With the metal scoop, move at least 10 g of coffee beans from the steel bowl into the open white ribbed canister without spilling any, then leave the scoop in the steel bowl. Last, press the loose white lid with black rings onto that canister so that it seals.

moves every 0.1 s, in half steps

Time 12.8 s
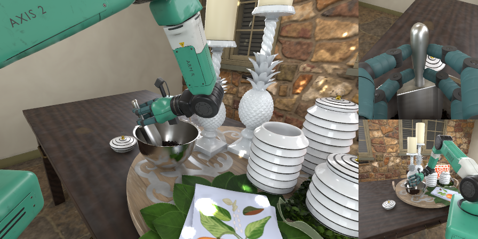C522 R470557404422538550548485586015t518486645i518517645m482513646r482488646e485471345

R498518500494500472500
R498512502494500478500
R502510500494500482500t500521490i500468483
R502512500494500484500
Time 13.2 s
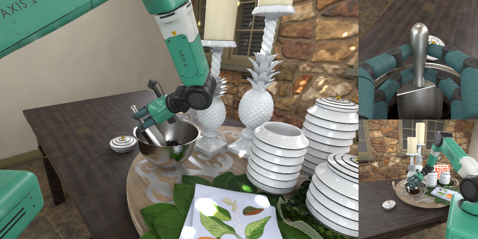C522 R470560405429552548545481587015t519486645i518517645m482513646r482488646e482466345

R502510500496500484500
R504510500496498486500
R506508500496498486500
R506510500496500486500
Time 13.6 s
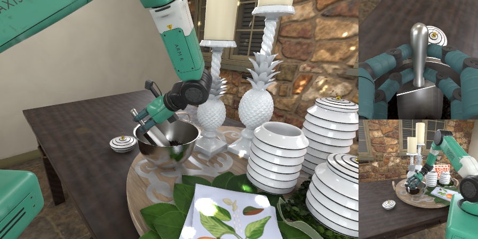C522 R471563405434560546543480588015t519486645i518517645m482513646r482488646e479464346

R504510498496500486500
R506508498494498486500
R508506500494498486500
R506504500496500486500
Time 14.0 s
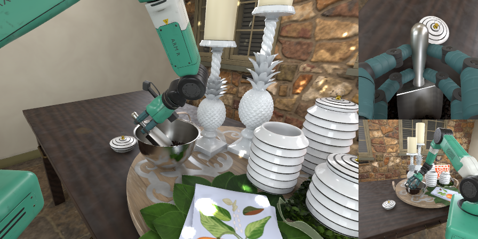C522 R472565404440567543540479589015t519486645i518517645m482513646r482488646e477462346

R504500498496500486500
R504498500494500484500
R502496500492498482500
R500494500492498476500
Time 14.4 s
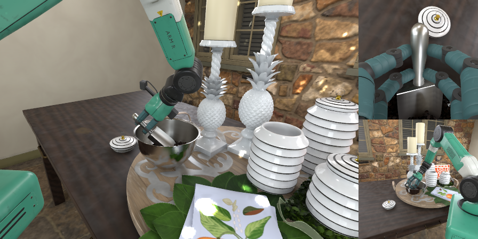C522 R473565404447575540538478590015t519486646i518517645m482512646r482488646e473459346

R498492500490498470500
R498490502490498468500
R496492502488498466500m500471482r500528483
R496494502490500466500
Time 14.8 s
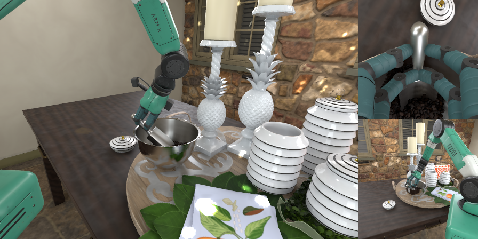C522 R473564404463587534532478592013t519487645i518515645m482505643r482495643e465452345

R494492502490500466500
R494492502492500468500
R492492502492500468500
R488490502492500466500
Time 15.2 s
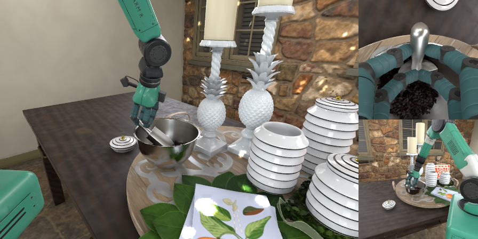C522 R472563404483594528527477593012t519487645i518515645m482505643r482495643e456446345

R482488504490498466500
R480488506490500464500
R480488504490500464500t499522489i500470484m500475485r500525485
R482490504492500466500t500515492i500480489m500474484r500526484
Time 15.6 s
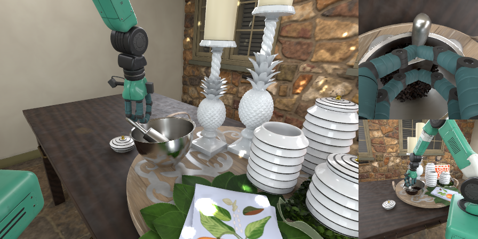C522 R470560405507597522521477595000t518495642i518505640m482505643r482495643e445442346

R482490504492500466500t500493504i500510506m500506504r500494504
R486494504492500466500t500496504i500506506m500502504r500498504
R488498504492500462500t500498503i500505505m500501503r500499503
R492502502492500466500t500502501i500500502m500497501r500503501
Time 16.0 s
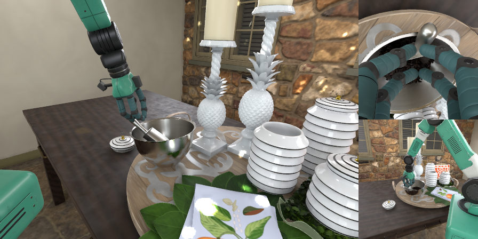C522 R467559405529594517515478596003t518491646i518510646m482508647r482492647e436442348

R496502502494500476500t500504501i500497501r500504500
Rt500504501i500496501m500497500
R502500500500502496500t500503500i500496500
Rt500507497i500491496m500489495r500511495
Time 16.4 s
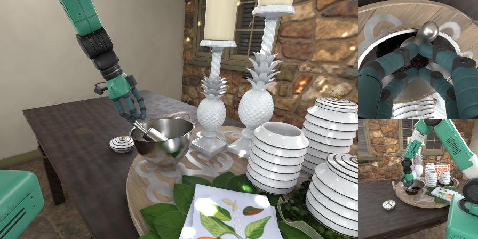C522 R467559406539591514513479597000t518494648i518508647m482507648r482493648e433443350

Rt500508496i500490495m500488494r500512494
Rt500504498i500495498m500493497r500507497
R500500500t500504498i500495498m500493497r500507497
Rr500506497
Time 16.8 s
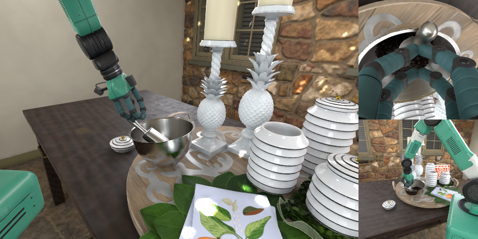C522 R467559406540591514514479597000t518495647i518507647m482506647r482494647e432443351

Rt500504498i500495498m500494497
Rt500503498i500496498
hold
hold
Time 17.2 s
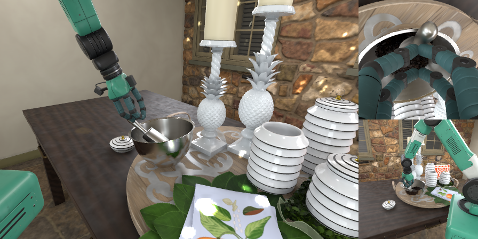C522 R467559406540591514514479597000t518494646i518507646m482506647r482494647e432443351

Rr500506497
Rm500494497
Rr500505497
Rm500495497
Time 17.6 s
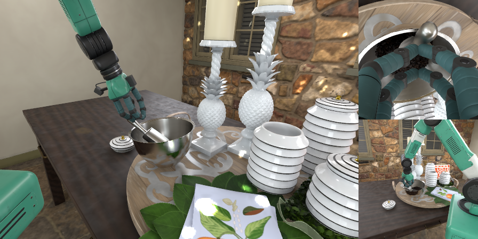C522 R467559406540591514513479597000t518494646i518507646m482506647r482494646e432443351

Rr500505498
Ri500497498m500495498
Rt500503498m500495498
Rr500505498
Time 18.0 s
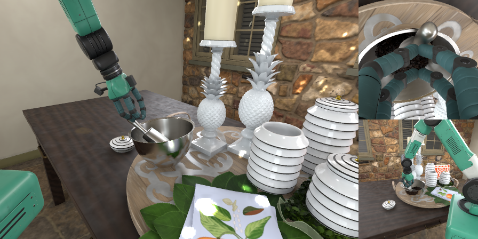C522 R467559406540591514513479597000t518495646i518507646m482506646r482494646e432443351

Rm500495498
hold
Rt500502499
hold
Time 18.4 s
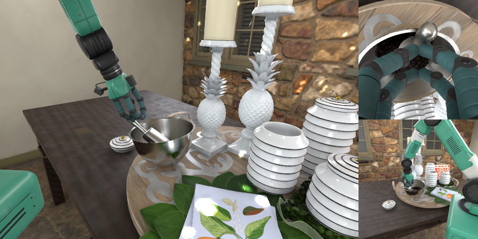C522 R467559406540591514514479597000t518494646i518507646m482506646r482494646e432443351

Ri500497499m500496498r500504498
hold
hold
hold
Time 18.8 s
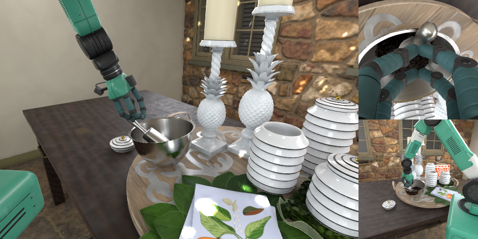C522 R467559406540591514513479597000t518494646i518507646m482506646r482494646e432443351

hold
hold
hold
hold
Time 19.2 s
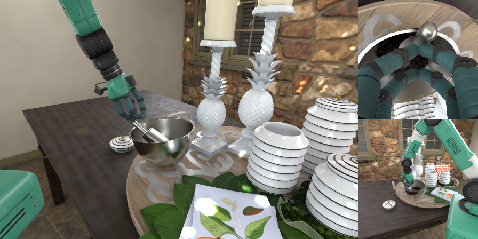C522 R467559406540591514514479597000t518494646i518507646m482506646r482494646e432443351

hold
hold
hold
hold
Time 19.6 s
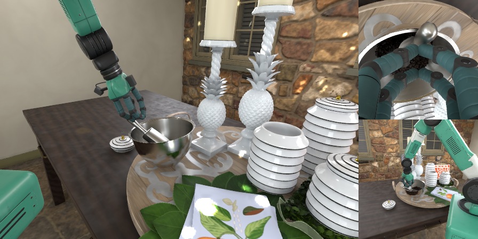C522 R467559406540591514513479597000t518494646i518507646m482506646r482494646e432443351

hold
hold
Rr500503498
hold
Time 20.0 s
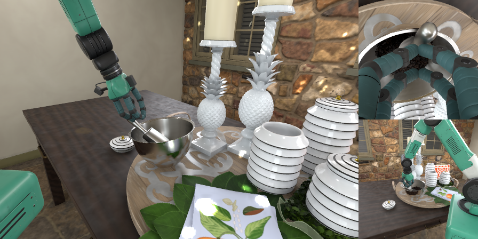C522 R467559406540591514514479597000t518494646i518507646m482506646r482494646e432443351

Rm500497498
hold
hold
hold
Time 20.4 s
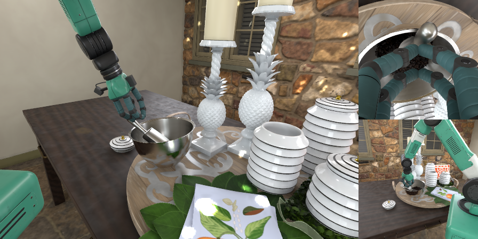C522 R467559406540591514514479597000t518494646i518507646m482507646r482493646e432443351

hold
hold
hold
hold
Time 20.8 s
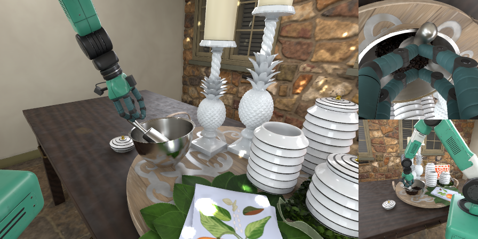C522 R467559406540591514513479597000t518494646i518507646m482507646r482494646e432443351

hold
hold
hold
hold
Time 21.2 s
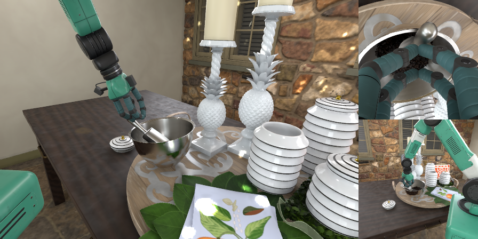C522 R467559406540591514514479597000t518494646i518507646m482507646r482494646e432443351

hold
hold
hold
hold
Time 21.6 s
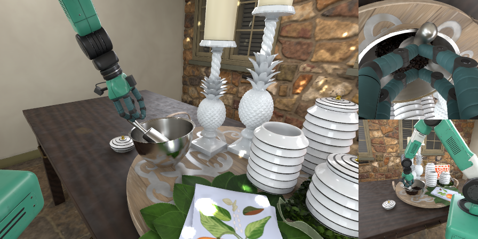C522 R467559406540591514513479597000t518494646i518507646m482507646r482494646e432443351

hold
Rm500496499
hold
hold
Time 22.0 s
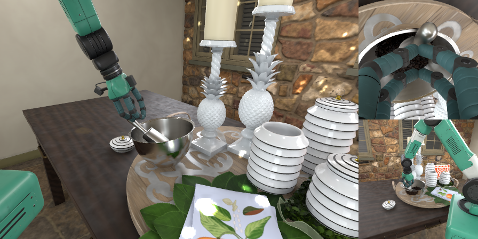C522 R467559406540591514514479597000t518494646i518507646m482506646r482493646e432443351

hold
hold
hold
hold
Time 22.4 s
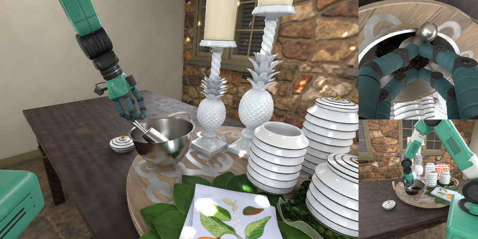C522 R467559406540591514514479597000t518494646i518507646m482506646r482493646e432443351

hold
hold
hold
hold
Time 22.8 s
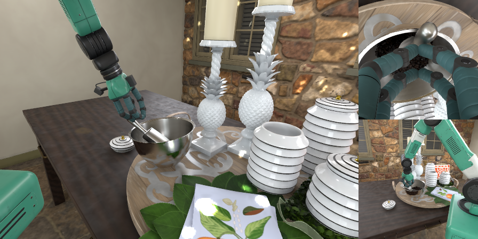C522 R467559406540591514514479597000t518494646i518507646m482506646r482493646e432443351

hold
hold
hold
hold
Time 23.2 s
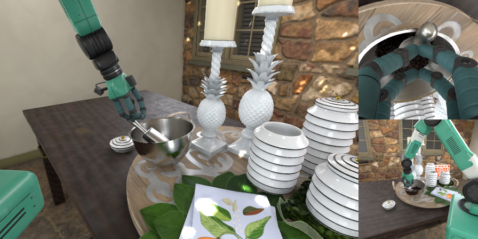C522 R467559406540591514514479597000t518494646i518507646m482506646r482493646e432443351

hold
Rm500497498
hold
hold
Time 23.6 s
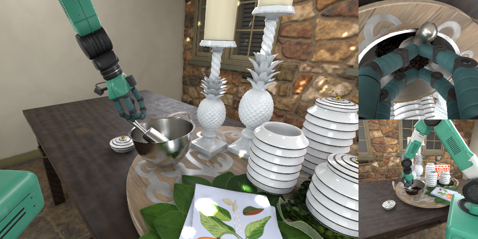C522 R467559406540591514514479597000t518494646i518507646m482506646r482493646e432443351

hold
hold
hold
hold
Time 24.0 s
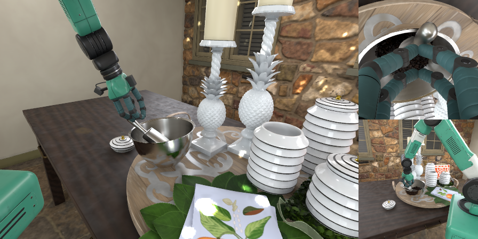C522 R467559406540591514514479597000t518494646i518507646m482507645r482493646e432443351

hold
hold
R502498500
R506494500
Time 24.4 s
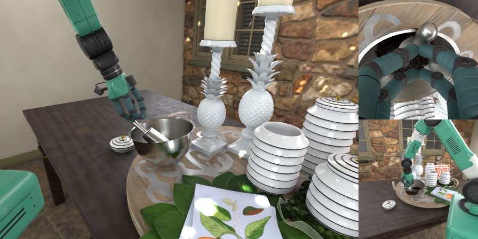C522 R467559406540591514513479597000t518494646i518507646m482507645r482493646e432443351

R510490500
R510488502
R512486502
R512484502500500502500m500497499
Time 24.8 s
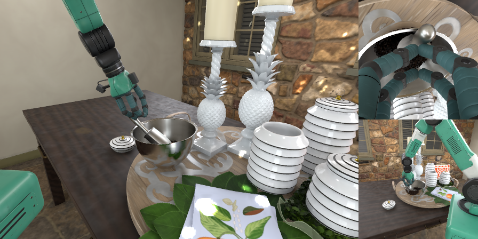C522 R469557406539591514514479597000t518494646i518507646m482507645r482493646e433442349

R516484500502500516500t500497500i500502500m500503500r500497500
R518484498504500530500t500487501i500512501m500513501r500487501
R522486498506500540500t500481500i500518501m500520501r500480501
R520488500506500542500t500484500i500516501
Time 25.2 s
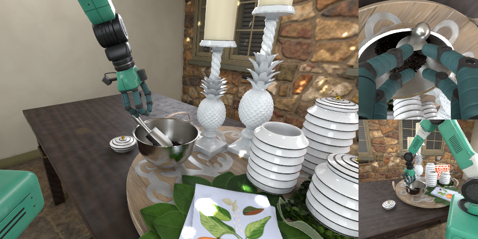C522 R472554405524596516517480596017t518483647i518516646m482516646r482484646e439440345

R518496500506500544500
R516506498508498548500t500498500m500503500r500496500
R516512496508498552500i500501500r500499500
R516516496511498558500m500499500r500501500
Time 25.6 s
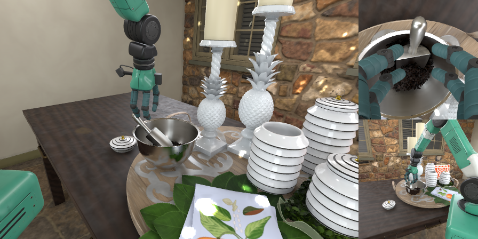C522 R475554405493598521523481595034t518475646i518525647m482526647r482474647e451443343

R518520498511500562500i500499500
R520520498513500564500m500499500
R520520496513498566500m500499500r500501500
R518520494511498564500t500501500
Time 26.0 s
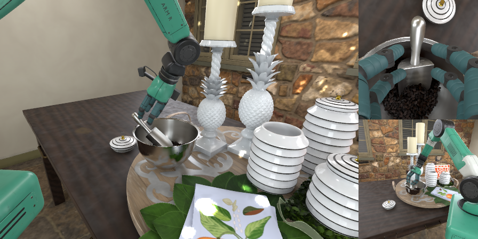C522 R477557405453584528530486594033t518475646i518524647m482525647r482475647e469454345

R518522494511498562500m500499500r500501500
R514520496508500552500r500501500
R510514496506500538500
R502506498502500520500
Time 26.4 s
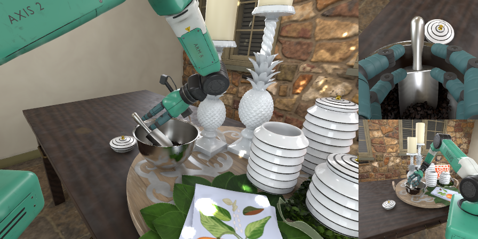C522 R480560404427560532534492594032t518476646i518524647m482524647r482476646e484471347

hold
hold
R500500500
hold
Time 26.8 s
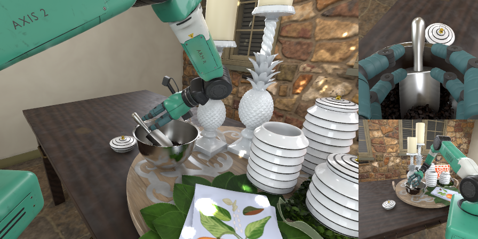C522 R479560404425558532534493594032t518476646i518524647m482524647r482476646e485473347

hold
hold
hold
hold
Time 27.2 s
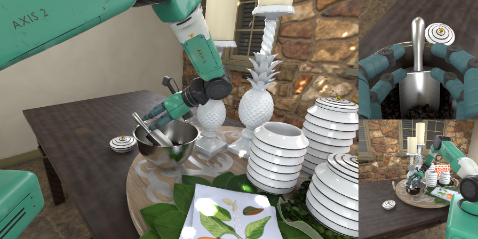C522 R480560404425558532534493594032t518476646i518524647m482524647r482476646e485473347

hold
hold
hold
hold
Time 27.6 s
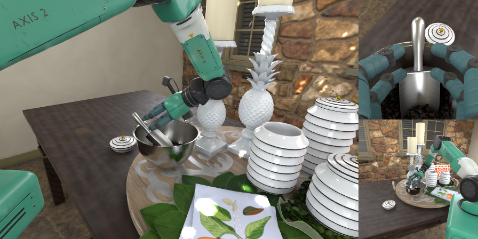C522 R480560404425558532534493594032t518476646i518524647m482524647r482476646e485472347

hold
R498502502
R490508504500502496500
R480514508500504492500
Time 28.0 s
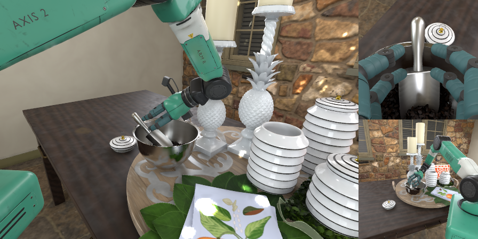C522 R479561404426559532534492594032t518476646i518524647m482524647r482476646e484472348

R474516510502504490500
R474518510500504490500
R480516508500504492500
R484510508500504494500
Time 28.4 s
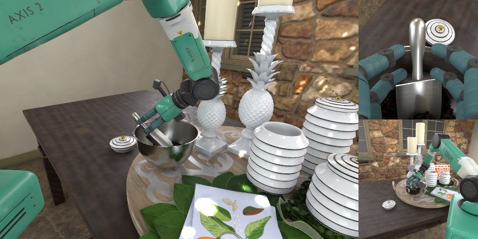C522 R474565406431563534536490593032t518476646i518524647m482524647r482476646e481469349

R492506504500502496500
hold
hold
hold
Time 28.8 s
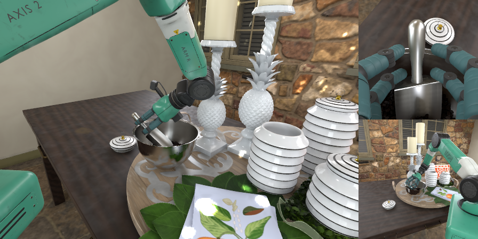C522 R473565407432565535537489592032t518476646i518524647m482524647r482476646e480469349

R494504500502502498500
R490508502502502496500t500504500i500494500m500495500r500505500
R490508502502502496500
Rt500504500m500495500r500505500
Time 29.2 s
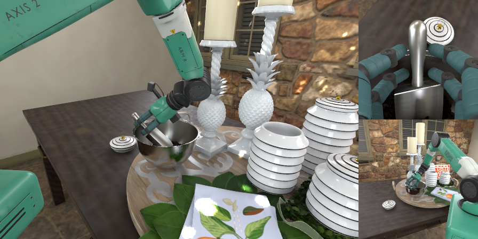C522 R472567407434566536538487592024t518479646i518520647m482521647r482480647e479468350

Rt500504500i500494500m500495500r500505500
Rt500504500i500494500m500495500r500505500
Rt500504501i500494500m500495500r500505500
Rt500499500i500499499m500495500r500505500
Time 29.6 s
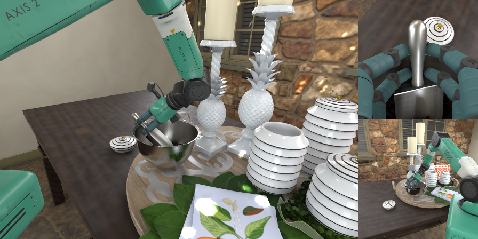C522 R472567407434566536538487592019t518482647i518517648m482515647r482484647e479468350

Rm500495500r500500499
Rm500495500r500499500
Rt500506498i500491497m500494497r500508497
Rt500516495i500478491m500481491r500523491
